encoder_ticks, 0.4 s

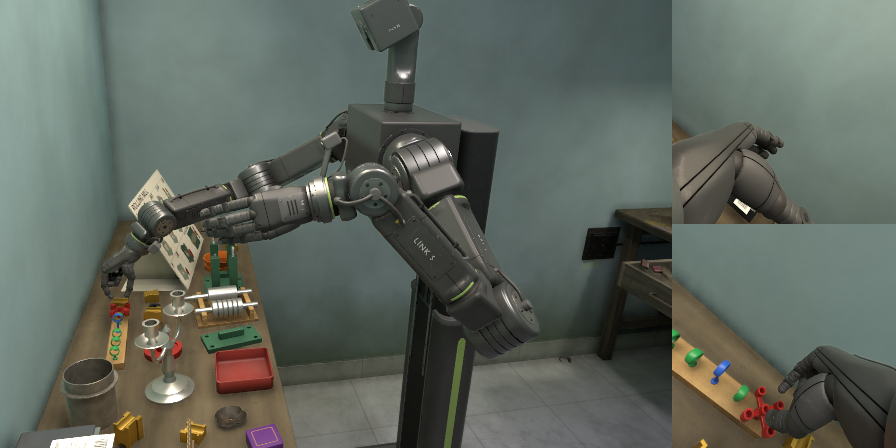R joints 54 22 -62 62 36 -51 38, 667 -130 78, 0 7 -100, 100 7 0, 12, tips 12 22 104, 13 56 105, 5 37 62, -8 34 55, -18 33 50. L joints -19 49 54 138 71 -60 85, 420 361 443, 63 -71 -31, -75 -67 1, 81, tips 13 10 103, 18 -89 104, 3 -89 105, -11 -90 102, -24 -88 86. Torso joints 801. Base. Camera 460 1123 689, -23 -92 -33, -97 23 5
2662,2297,1343,2752,2463,1465,2482,12,12,22,104,13,56,105,5,37,62,-8,34,55,-18,33,50,1827,2610,2665,3619,2860,1360,3019,81,13,10,103,18,-89,104,3,-89,105,-11,-90,102,-24,-88,86,801,0,0,2048

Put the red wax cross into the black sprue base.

2651,2282,1341,2713,2459,1497,2472,12,12,22,104,12,57,105,5,37,62,-8,34,55,-18,33,50,1827,2610,2665,3618,2860,1360,3019,81,13,10,103,18,-89,104,3,-89,105,-11,-90,102,-24,-88,86,801,0,0,2048
